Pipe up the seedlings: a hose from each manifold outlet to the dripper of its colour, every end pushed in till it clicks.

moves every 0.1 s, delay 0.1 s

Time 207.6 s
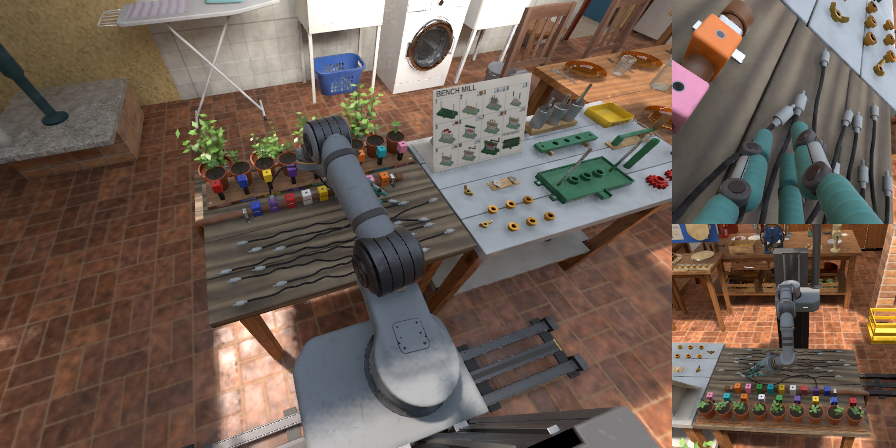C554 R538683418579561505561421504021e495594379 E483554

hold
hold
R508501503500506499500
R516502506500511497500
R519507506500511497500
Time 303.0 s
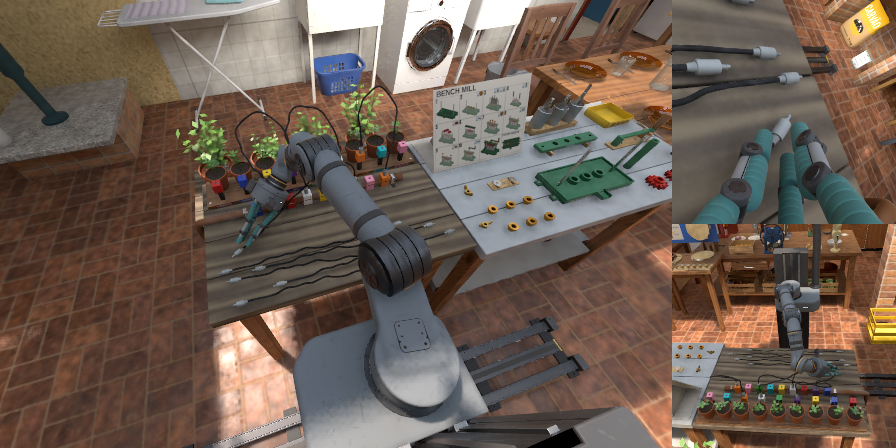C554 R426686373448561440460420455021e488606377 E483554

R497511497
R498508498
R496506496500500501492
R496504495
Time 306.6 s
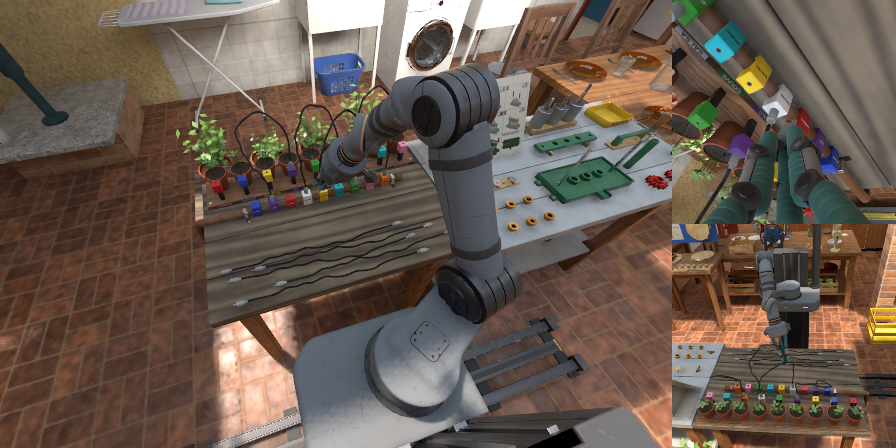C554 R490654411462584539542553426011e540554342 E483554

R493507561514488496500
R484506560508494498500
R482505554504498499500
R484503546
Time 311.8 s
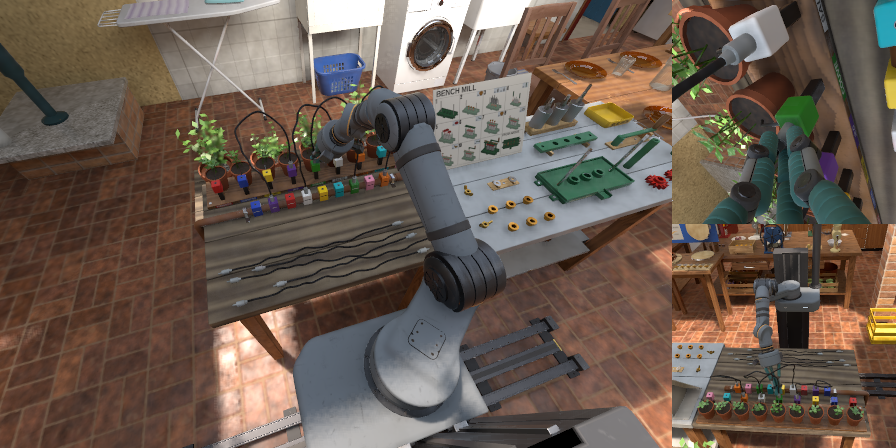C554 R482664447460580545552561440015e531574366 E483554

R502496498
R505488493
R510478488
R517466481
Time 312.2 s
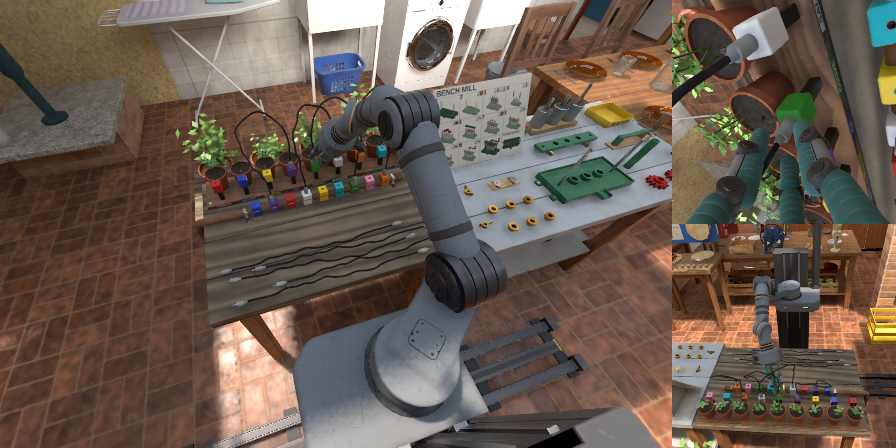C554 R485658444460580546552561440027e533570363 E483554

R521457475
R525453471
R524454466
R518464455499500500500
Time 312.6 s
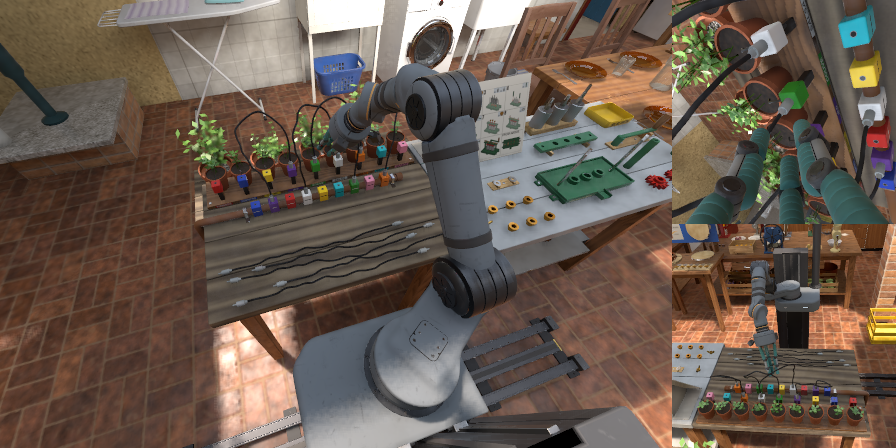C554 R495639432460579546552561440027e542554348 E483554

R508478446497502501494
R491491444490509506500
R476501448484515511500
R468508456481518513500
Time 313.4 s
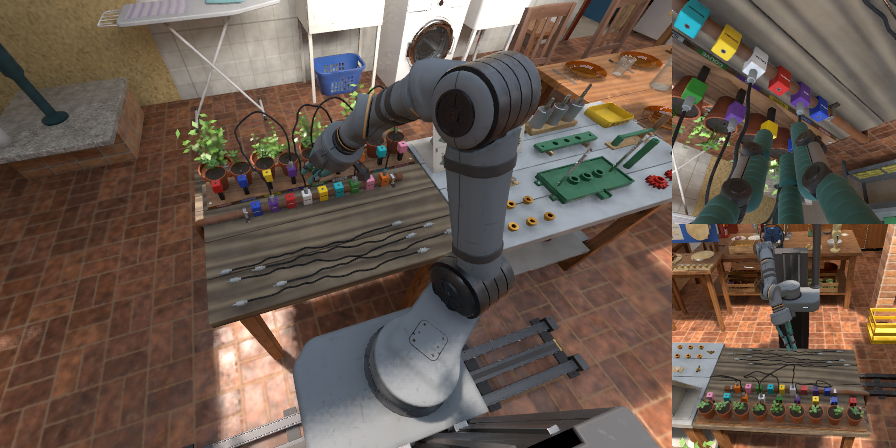C554 R478637393452582532504538408021e541543330 E483554

R469509472481518514500
R470510473479518511500
R470510475477516509500
R469511476476514508500
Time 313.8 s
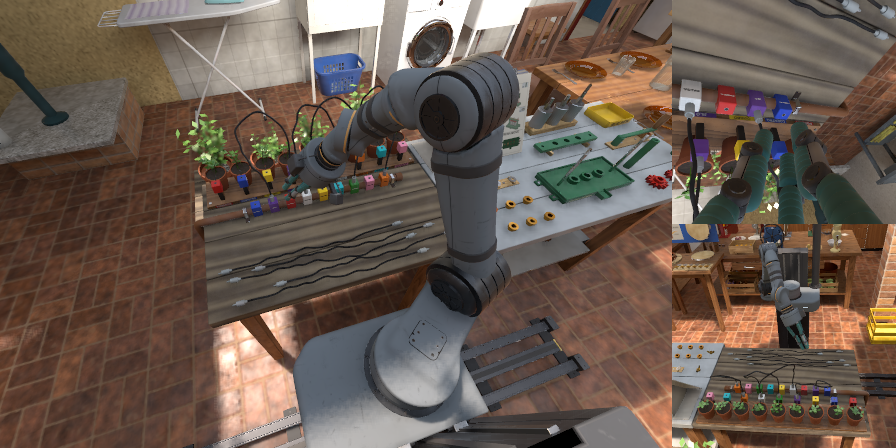C554 R465641382445581520474507404021e535544331 E483554

R471512476475514507500
R472513477474514506500
R471516478474513506500
R471519478475513506500
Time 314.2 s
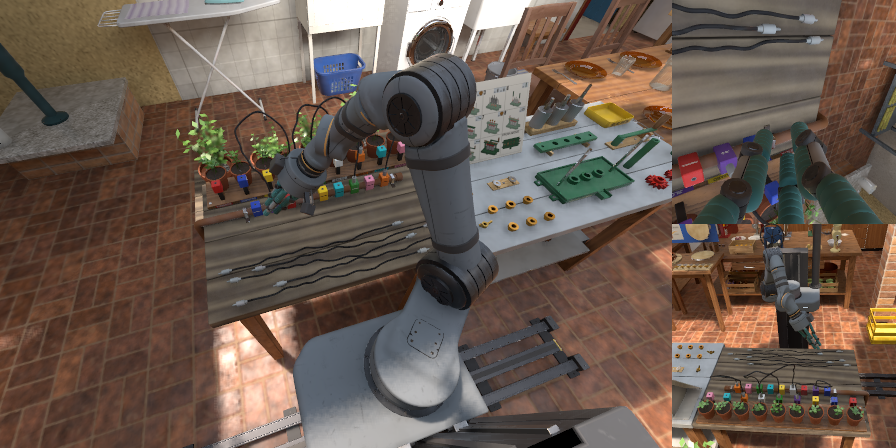C554 R452647372440580501456468416021e526548339 E483554

R472520479475513506500
R473523479475513507500
R473527480475514507500
R474533481475514506500
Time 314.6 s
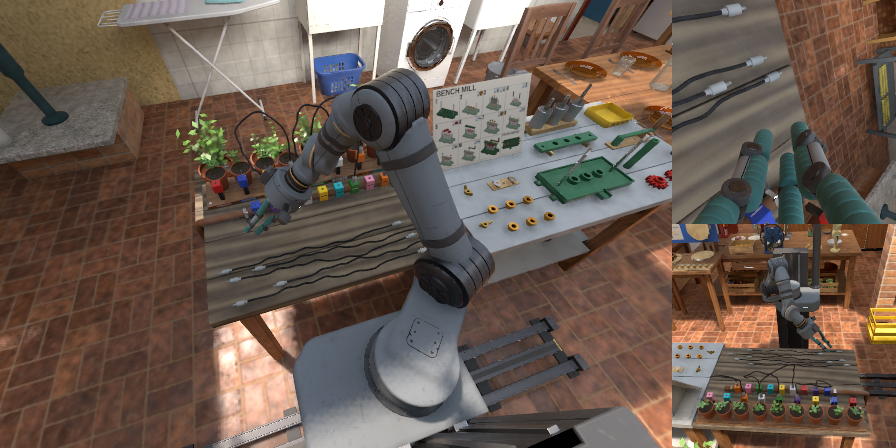C554 R440657362432571485446436445021e516558347 E483554

R475537483475513506500
R478541486478512506500
R483543489482510505500
R489540492490506503500
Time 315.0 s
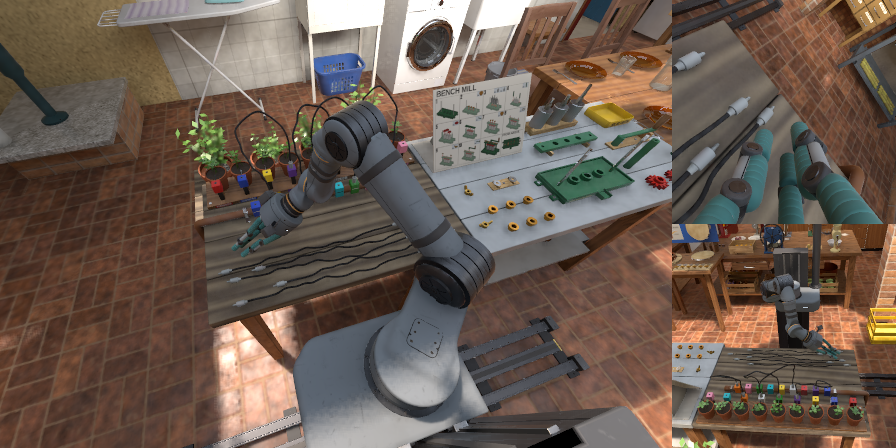C554 R430674356423559475445419480021e506578356 E483554

R493532496
R497518498
hold
hold
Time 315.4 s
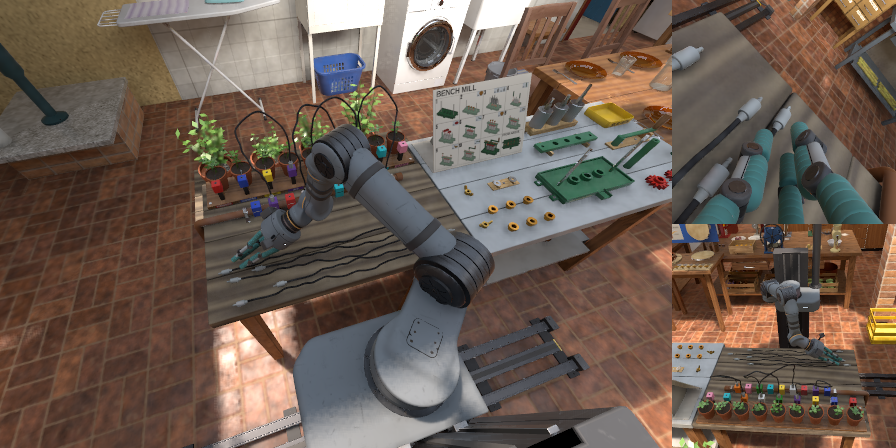C554 R428683355422557475445418483021e502586358 E483554

R501500500500500500500
hold
hold
R492501497
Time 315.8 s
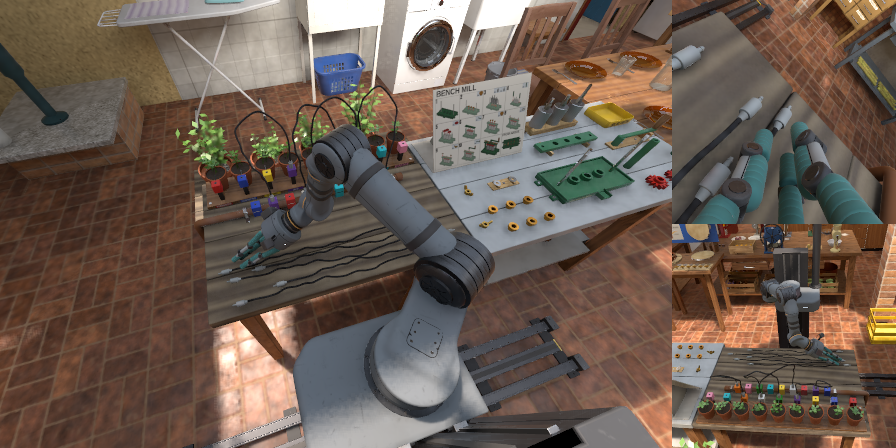C554 R428683355422557475445418483021e502586358 E483554

R484502493
R481507492501499499500
R484512494
R491513497
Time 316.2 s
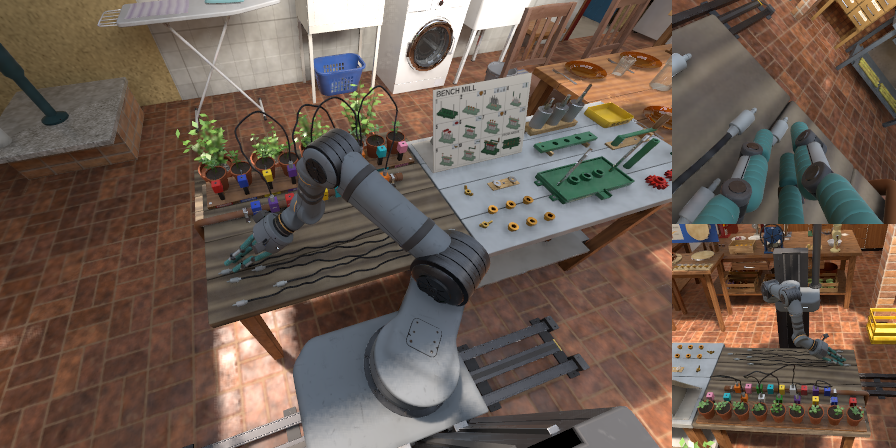C554 R422686352422558475445419482021e497589356 E483554

R496511499
R497508499
R496505499500500500492
R497504499
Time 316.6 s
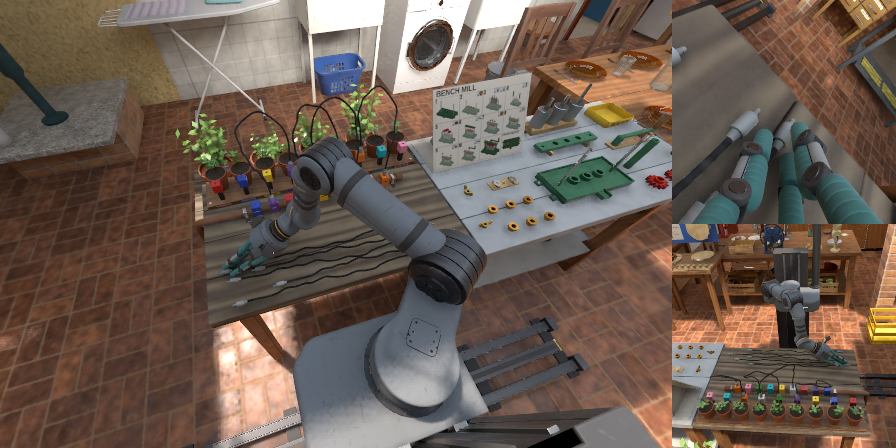C554 R420689352422558475445418482019e494592356 E483554

R498504499500500500481
R498503499
hold
R498503499
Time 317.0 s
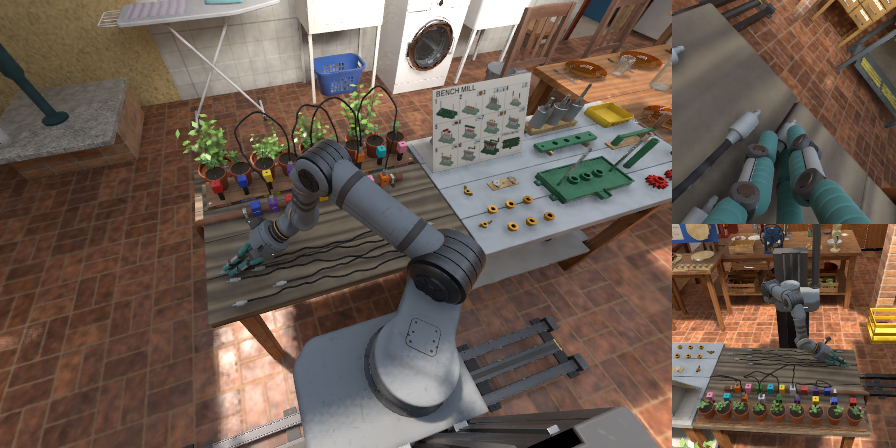C554 R419690352422557475445418482012e493593357 E483554

hold
hold
hold
hold
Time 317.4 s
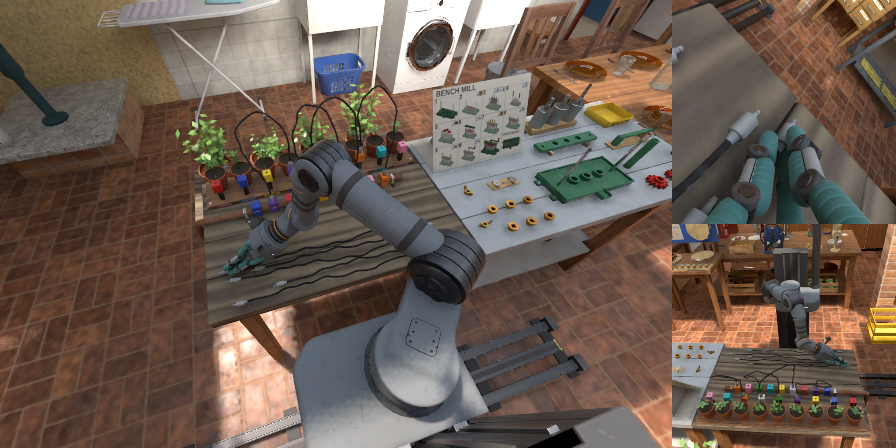C554 R419690352422557475445418482011e493593357 E483554

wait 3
R498501499501500499500
R499489500503498498500
R500474502506495496500
R504462505512490492500
R507458509517487488500
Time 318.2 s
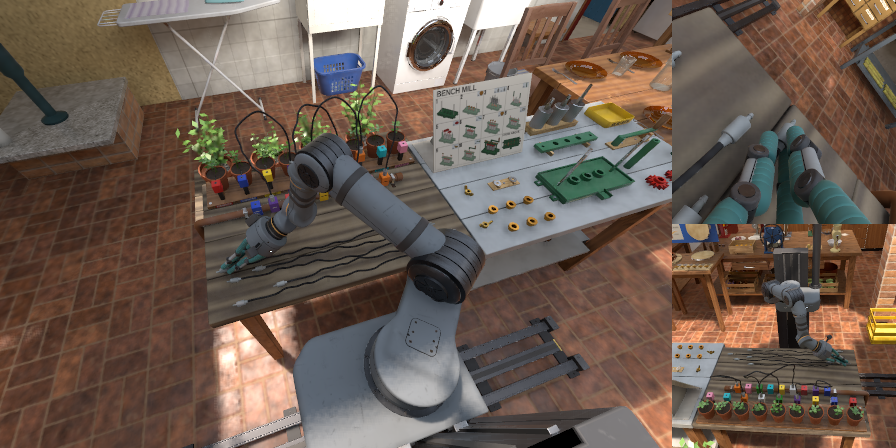C554 R419683352426562475443422474011e495581354 E483554

R510461514519485486500
R511466517520485486500
R513471520520485487500
R514474522520485487500
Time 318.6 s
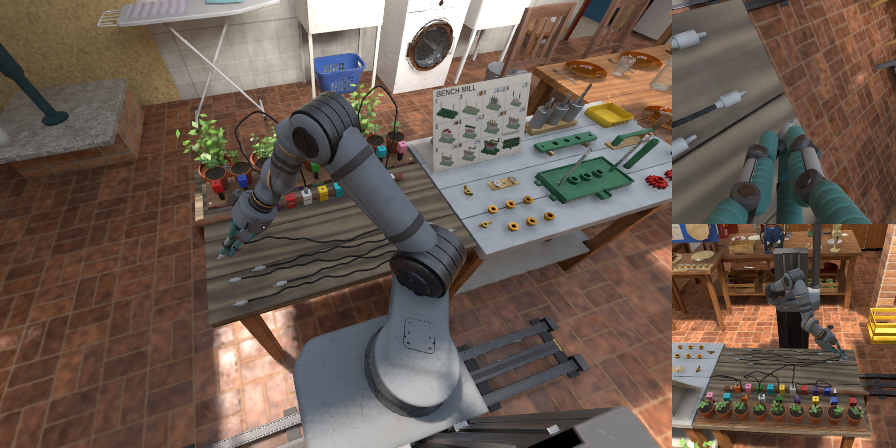C554 R424667358444581482440445442011e495560348 E483554

R515478524520484486500
R516481525520485486500
R517483526521485486500
R518485526521485486500
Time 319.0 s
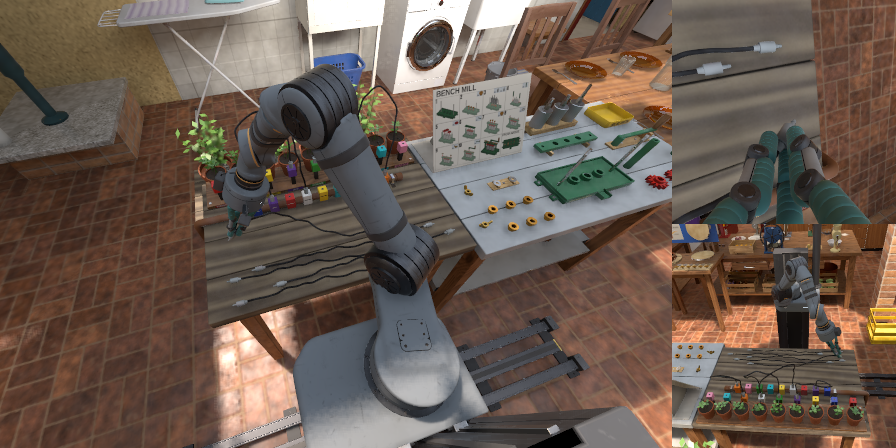C554 R430658368463593497448477418011e493551341 E483554

R519488528521485486500
R518491530521485486500
R517494532521485486500
R516498534521485486500
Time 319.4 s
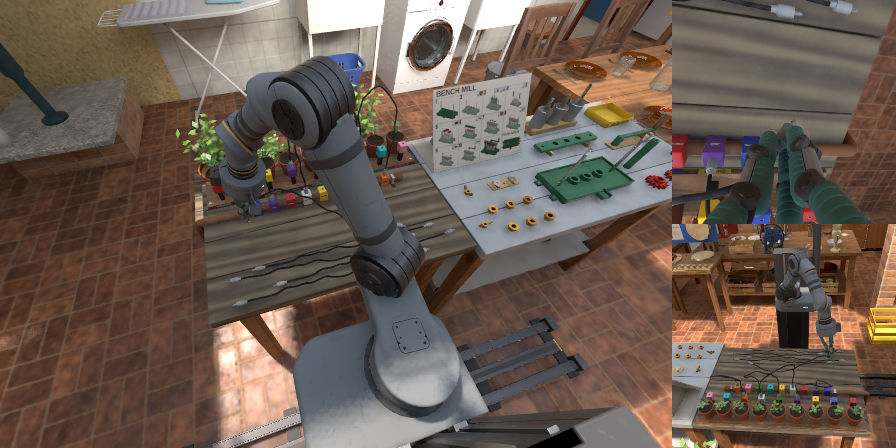C554 R438653380480596519468512406011e491548337 E483554

R511502537521485486500
R506506541521485486500
R499507545521485486500
R494506549520486487500
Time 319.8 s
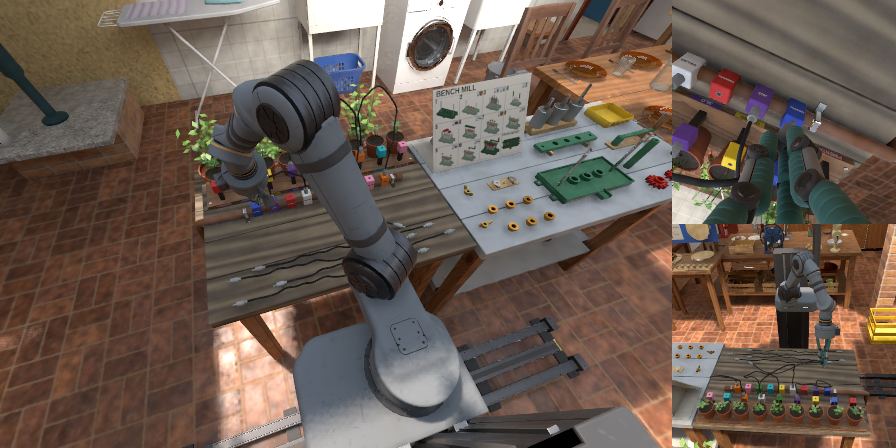C554 R442654397492589544495544410011e483551338 E483554

R492505553513491492500
R494504557506496497500
R497503554503499499500
R500502546
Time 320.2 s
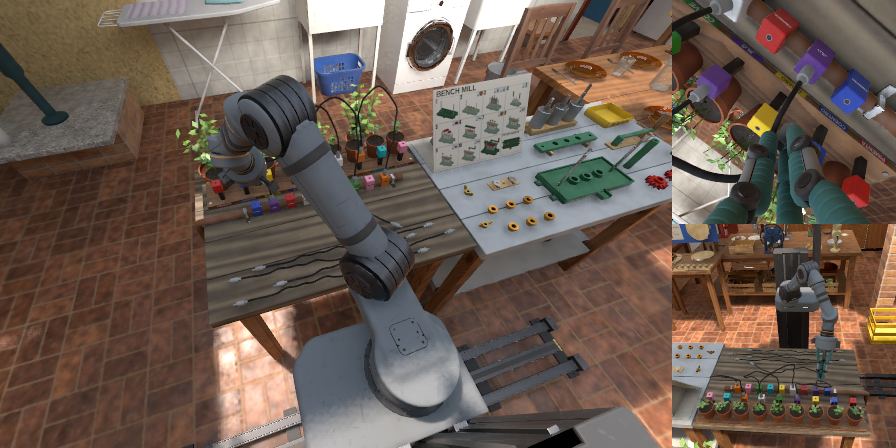C554 R439656419495583556509556418011e478560348 E483554

R501501536
R501501528
R501501516
R501500506
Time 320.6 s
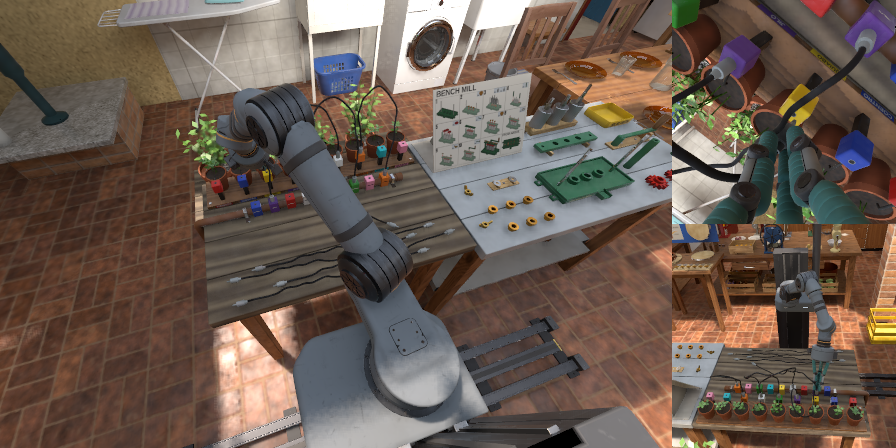C554 R439657433495582557509557418011e477566355 E483554

hold
hold
hold
hold
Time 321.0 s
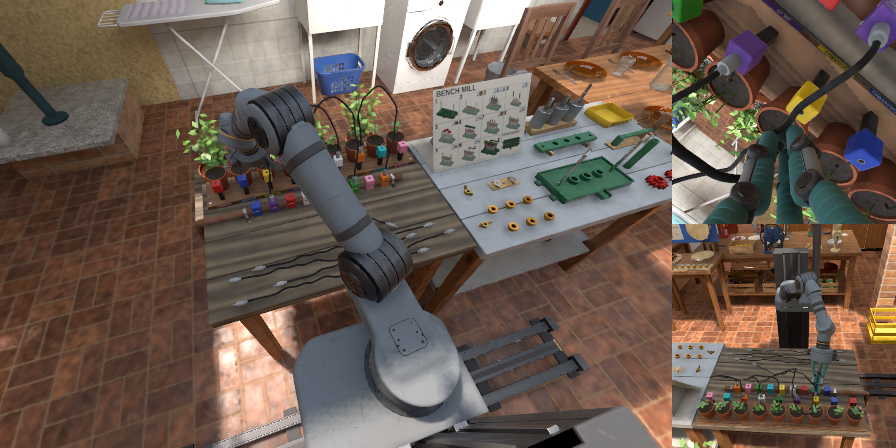C554 R439657434495582557509557419011e477566355 E483554

hold
hold
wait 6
R500506498
R500510497500500499500
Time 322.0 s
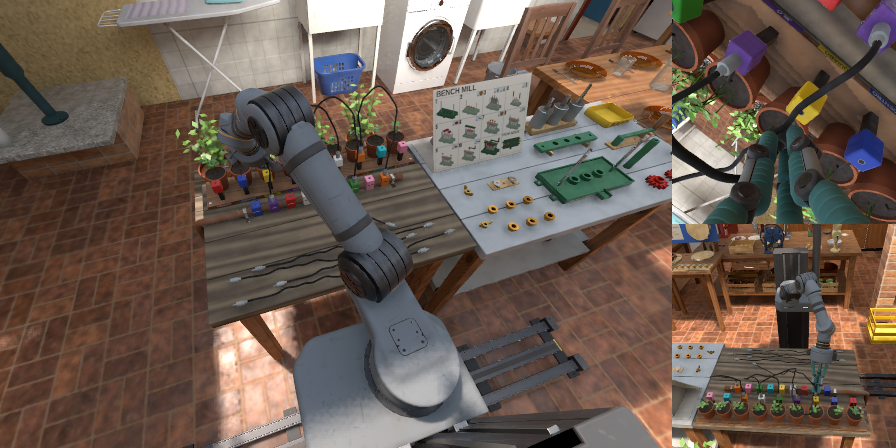C554 R439657433495582557509557419011e477566355 E483554

R500510499
R499507502
R499506502
R500506500
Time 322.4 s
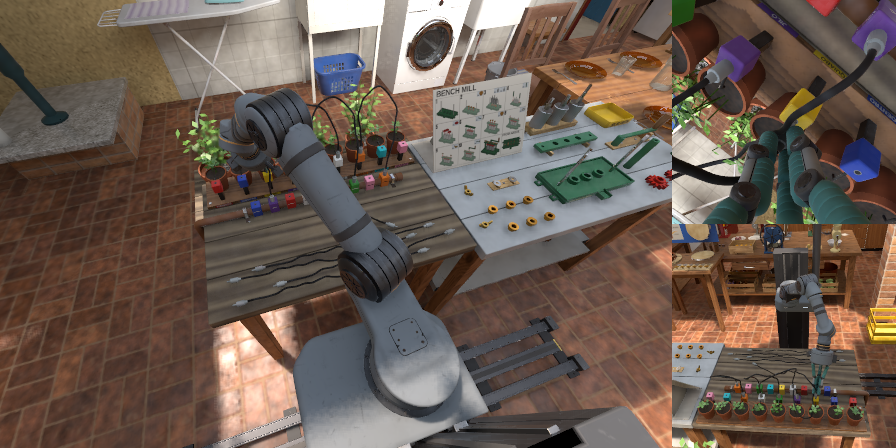C554 R439661433496582557510557419011e476568356 E483554

hold
hold
hold
R501503499500500500500
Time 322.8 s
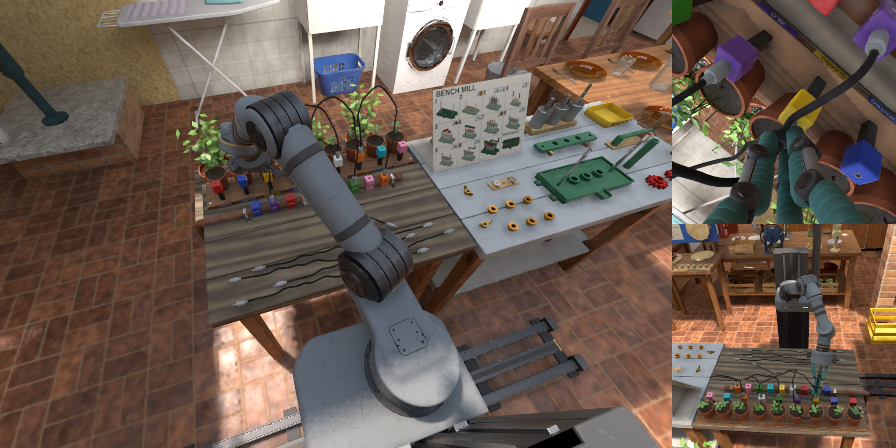C554 R439662434496581558510558419011e476568356 E483554

hold
hold
R501506499
R501511499
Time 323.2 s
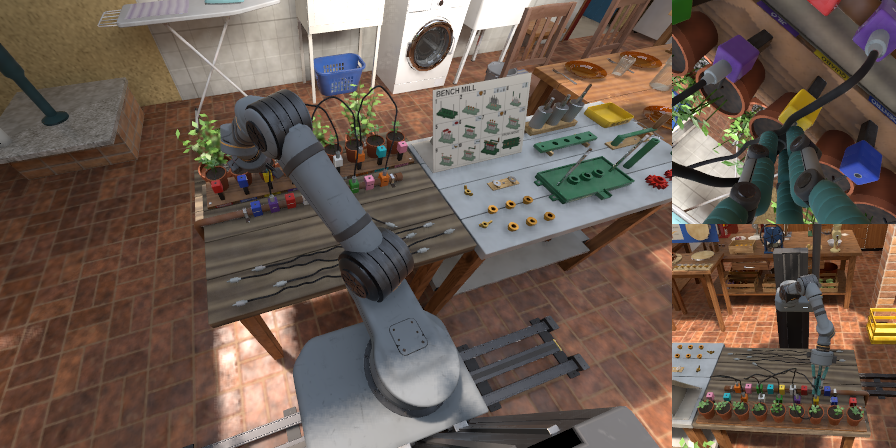C554 R439662433495581558510559420011e476568356 E483554

R501514498
R501516498
R502521498
R502524498
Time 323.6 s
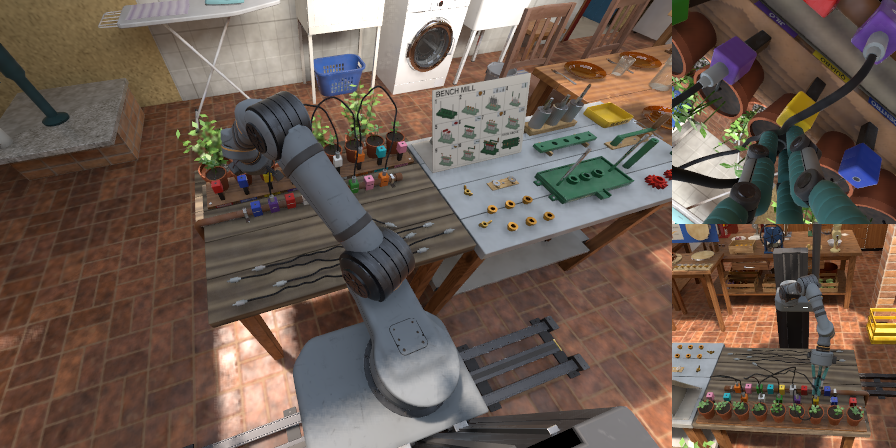C554 R438663434495580560510560421011e475570357 E483554

R502522498
R502523498
R502515499
R501505500
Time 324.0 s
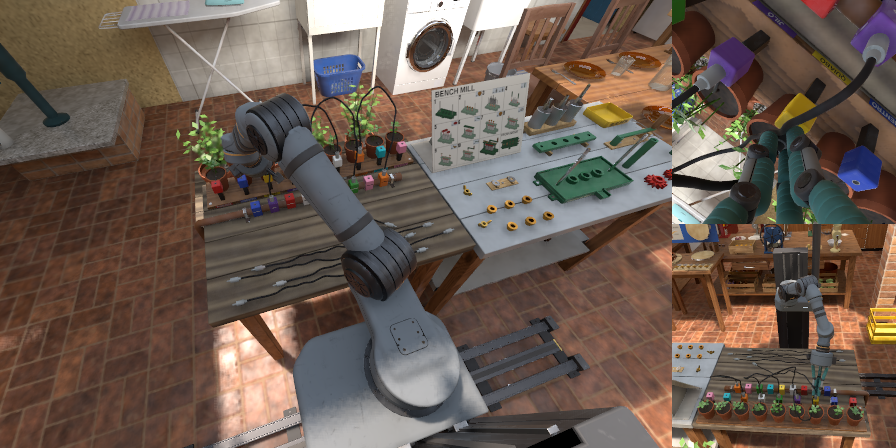C553 R438664434494579561509561422011e475570357 E483554

R501502500
R501501499
hold
hold
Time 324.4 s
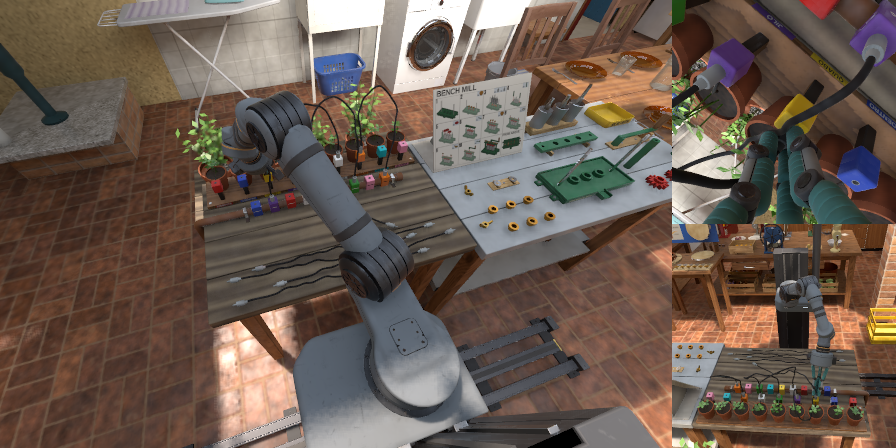C554 R439664433495581558510558419011e476569356 E483554

hold
hold
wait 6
R500500500499500499516
R500499500
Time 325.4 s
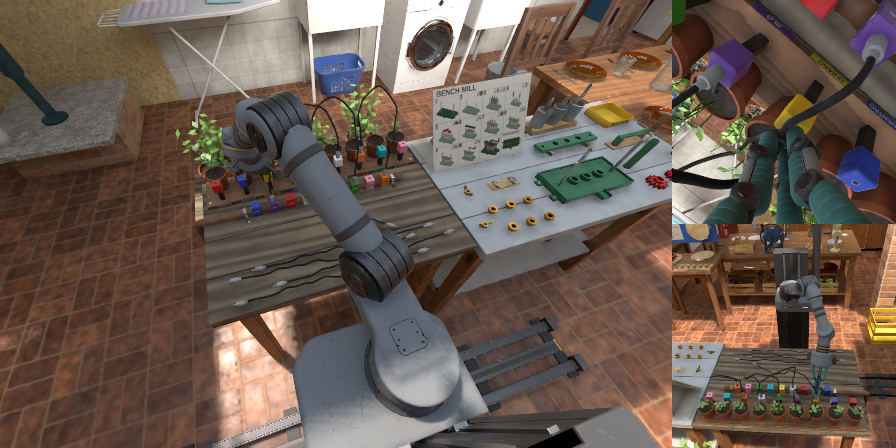C554 R439664433496581558510558419012e475569356 E483554

R500498499
R500496498
R501488492
R501478485
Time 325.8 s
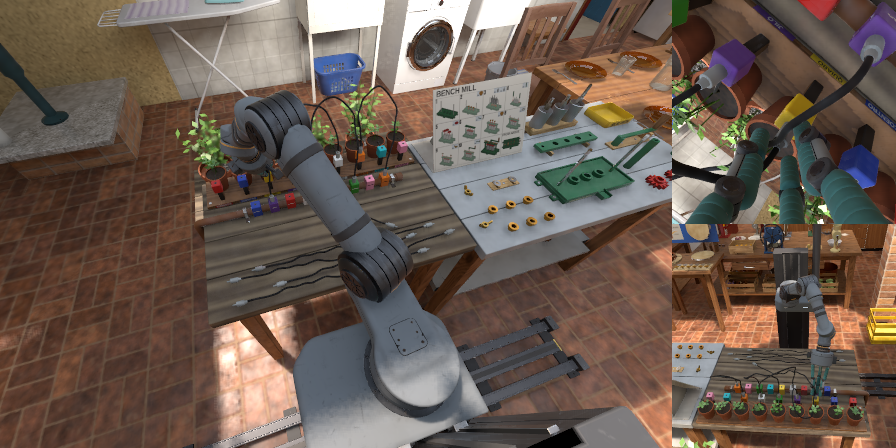C554 R439661431496582557511558419027e476567354 E483554

R502466476
R502458469
R503452464
R506453459
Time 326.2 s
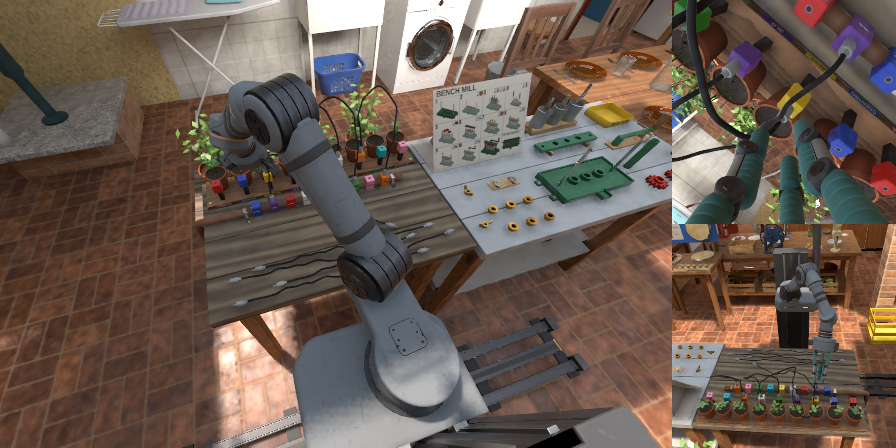C554 R440644419495581558511558419027e482554343 E483554

R515464454499500499500
R528478452498498497494
R544492462495493490500
R556503475491487483500
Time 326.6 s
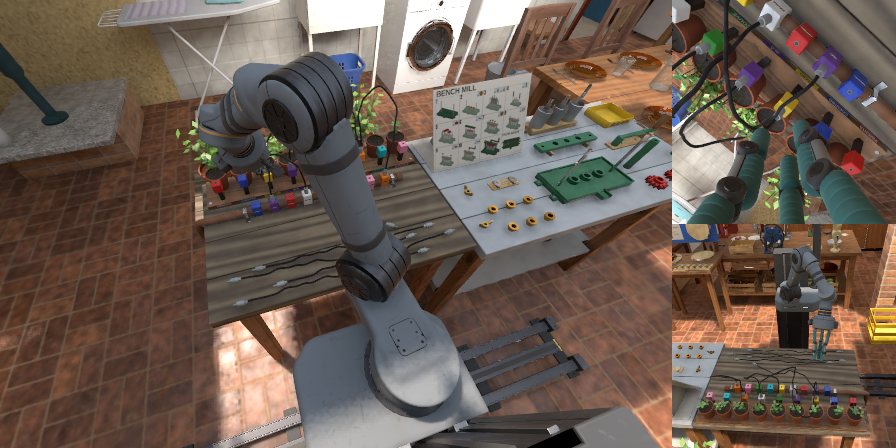C554 R452633401497583556518555419021e495543329 E483554

R558509486488484479500
R557511492487483478500
R553511495488483478500
R551511497488483478500
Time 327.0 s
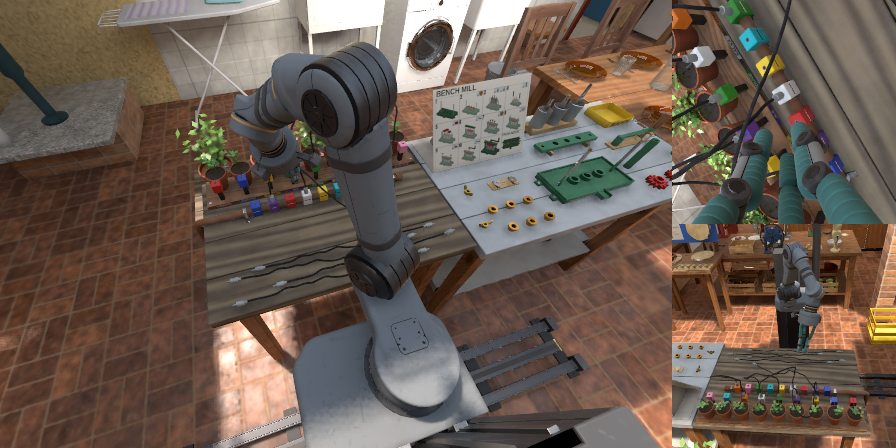C554 R475637396511590542552531420021e504541330 E483554

R549512499484485479500
R547514501481488481500
R545516501479489482500
R544517501478490482500
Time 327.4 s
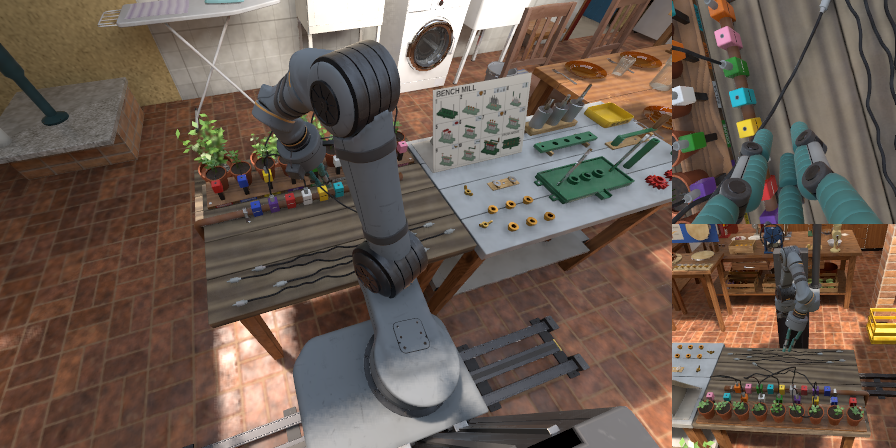C554 R496643396531593522571493430021e504544340 E483554

R543520501478490482500
R542523502479489482500
R541527502479489483500
R539530501479489483500
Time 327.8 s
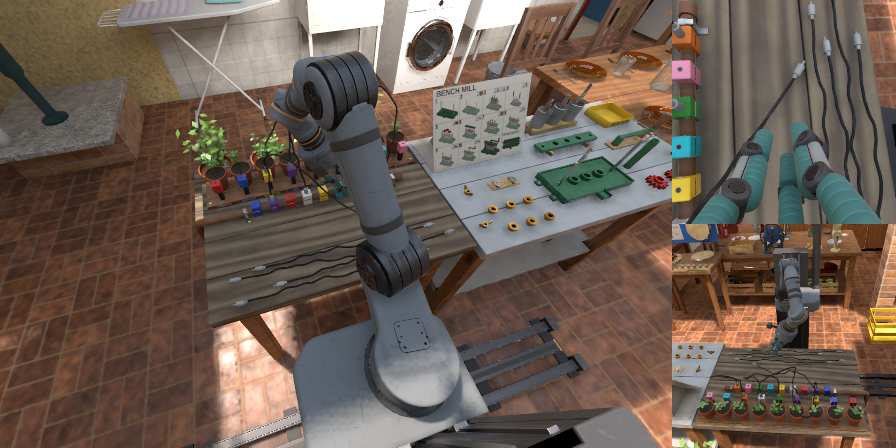C554 R514652396553585498573454450021e500556356 E483554

R537537501479489482500
R534542502480489483500
R528545502483491485500
R521544501487493489500
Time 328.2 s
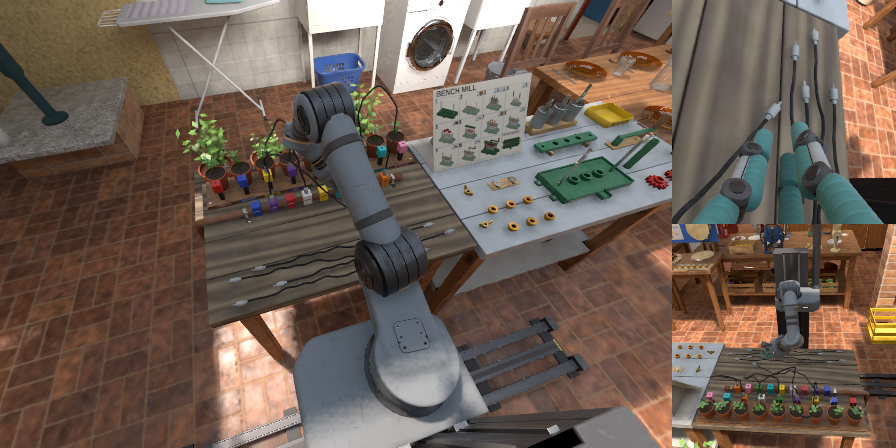C554 R529670397573567484564426479021e494578372 E483554

R513539500493495494500
R507530500
R503517499
hold
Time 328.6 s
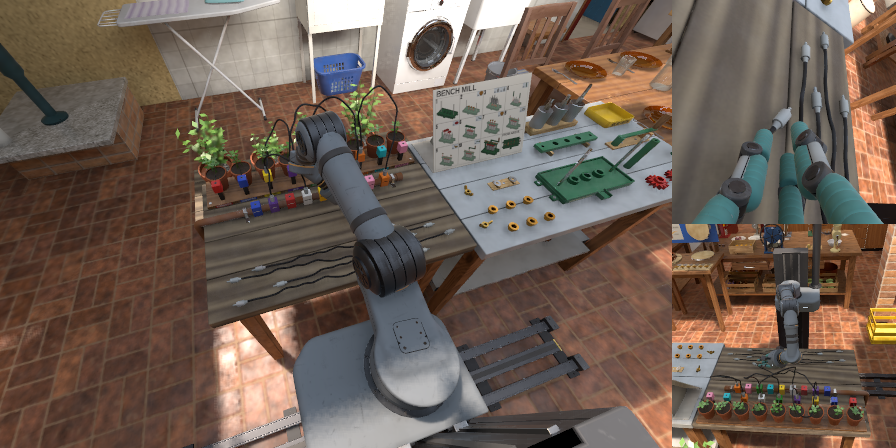C554 R533683396577561482560421487021e492591377 E483554

hold
R499500501500500500500
R500500501
R500500500
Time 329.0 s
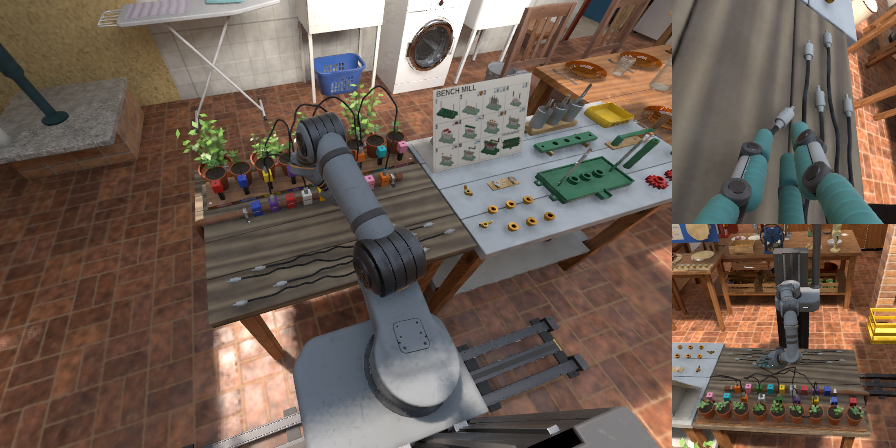C554 R533683397577561483560421487021e492591377 E483554

R502500500
R508500499500503502500
R516501499501505504500
R519506498501505504500
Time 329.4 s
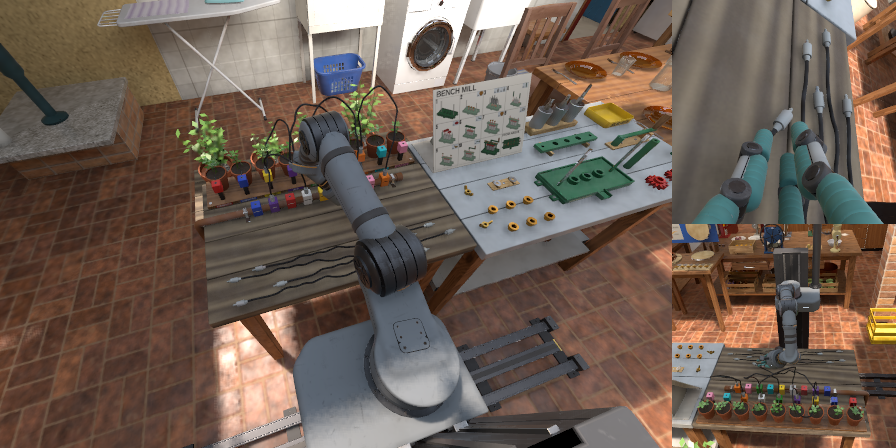C554 R536683396575564480561423484021e496590378 E483554

R517511498501504503500
R510513498
R504512499
R503508499
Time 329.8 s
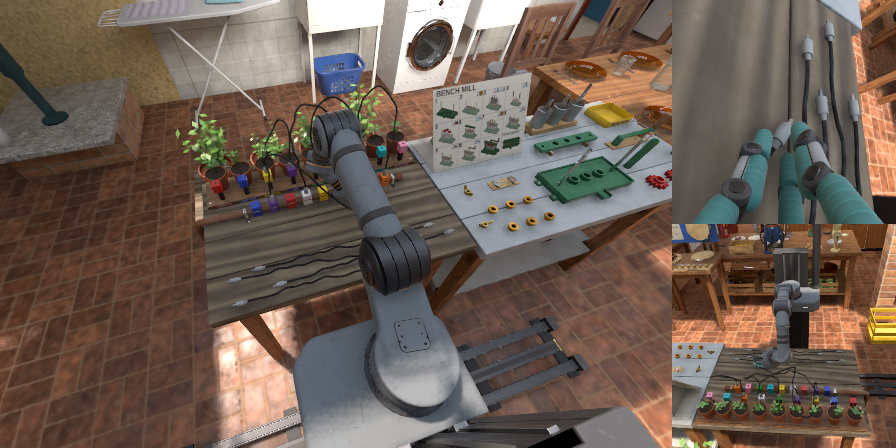C554 R541688395572566478563424481021e500592380 E483554

R505505499500500500492
R506504498
R505504498500500500481
R503503499
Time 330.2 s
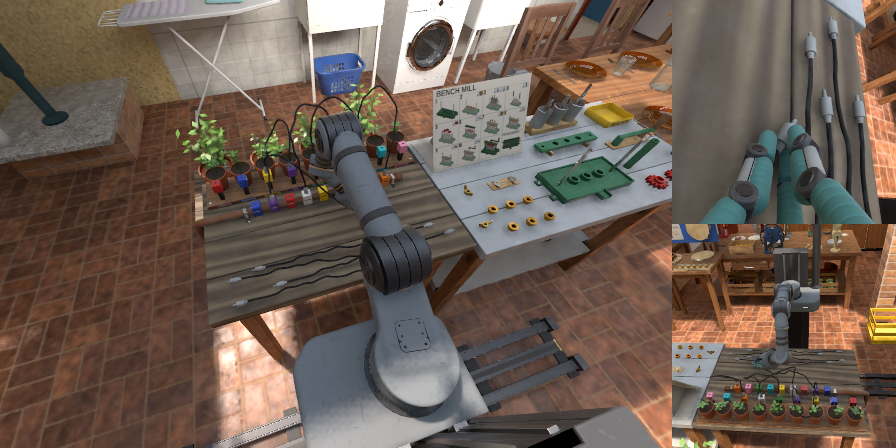C554 R543690395572565478563424481012e502593381 E483554

hold
hold
hold
R501501500
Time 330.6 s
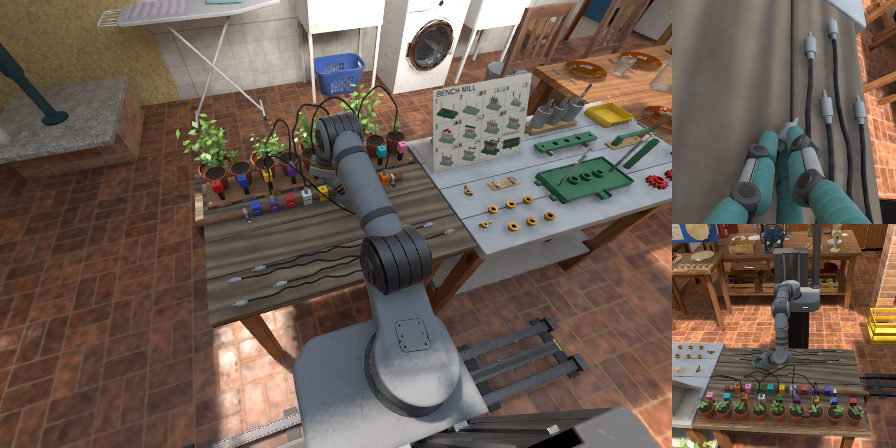C554 R544690395572565478562424481011e502593381 E483554

hold
hold
R501501500
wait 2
R501499500500500501500
R500487500504502503500
R497473500509504507500
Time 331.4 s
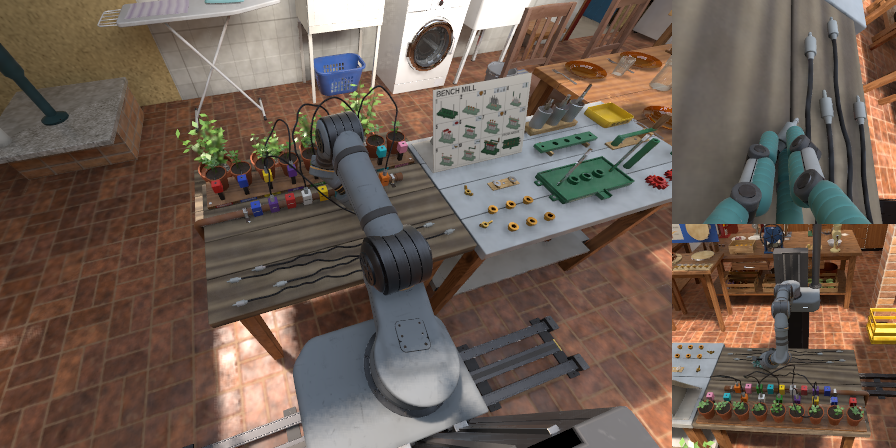C554 R544690395572566478563425480010e503589380 E483554

R492465500514507511500
R487464500518509514500
R481468502520510516500
R477473503520510516500
